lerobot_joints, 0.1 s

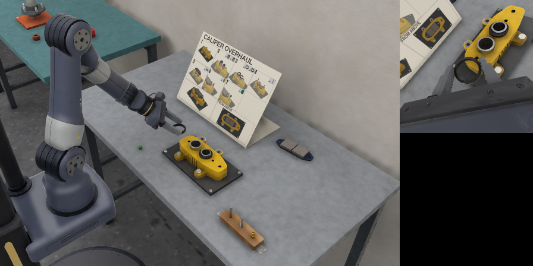R joints -18 24 119 95 -40 130, 479 -13 102, 59 -48 -65, -64 -77 -1, 51. Torso joints 495. Base. Camera -194 -954 1043, 49 59 -64, 77 -63 0
{"j1.pos": -17.9, "j2.pos": 24.3, "j3.pos": 118.8, "j4.pos": 94.7, "j5.pos": -39.7, "j6.pos": 129.6, "grip.pos": 47, "t1.pos": 494.8, "forward.pos": 0.0, "left.pos": 0.0, "turn_left.pos": 0.0}

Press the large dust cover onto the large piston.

{"j1.pos": -10.2, "j2.pos": 25.1, "j3.pos": 116.7, "j4.pos": 95.2, "j5.pos": -38.8, "j6.pos": 127.2, "grip.pos": 35, "t1.pos": 494.7, "forward.pos": -0.1, "left.pos": 0.0, "turn_left.pos": 0.0}
